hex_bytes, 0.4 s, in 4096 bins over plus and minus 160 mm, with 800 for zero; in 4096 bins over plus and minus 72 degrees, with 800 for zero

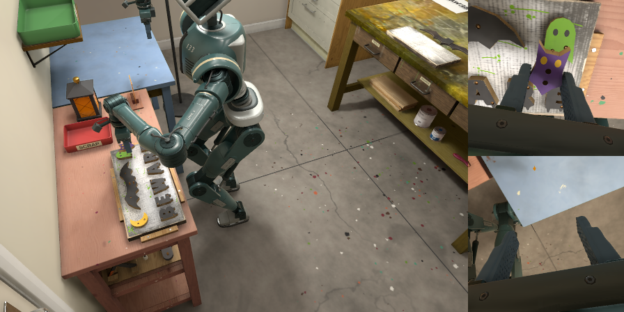R -403 800 1517, 0 100 0, -19 0 98, 70. L -401 938 891, -1 100 2, -24 -2 97, 36. Base. Camera 1027, 1 74 67, 100 -1 0

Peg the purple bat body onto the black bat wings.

8008008008008008005C281A2D288F80180776CFFF800800800
